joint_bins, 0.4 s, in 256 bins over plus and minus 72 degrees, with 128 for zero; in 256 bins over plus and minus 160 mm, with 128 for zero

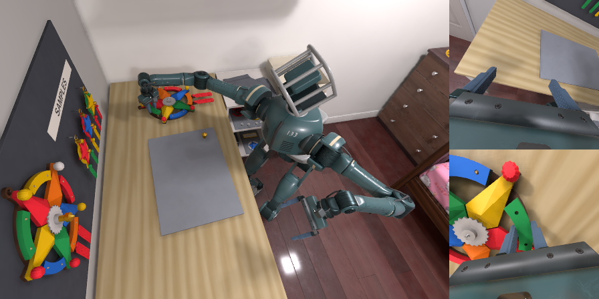R joints 87 74 -79 46 -97 96 -128, 401 -686 50, -1 0 -100, 99 16 -1, 28. L joints 122 93 -95 128 -76 62 -169, 413 294 213, 63 -45 -64, -49 -86 12, 110. Torso joints 256. Base. Camera 834 329 1077, -43 -40 -81, -73 68 5

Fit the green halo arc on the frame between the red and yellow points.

127 128 128 127 128 127 128 0 128 128 128 128 128 128 128 255 128 128 128 128
